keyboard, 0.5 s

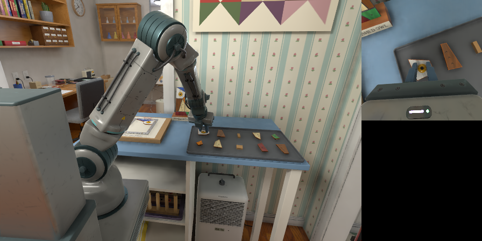R 116 389 874, 23 83 50, 91 0 -41, 23. Base. Camera 421, 0 36 93, 100 0 0

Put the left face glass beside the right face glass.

> a8 r18 w2 x8
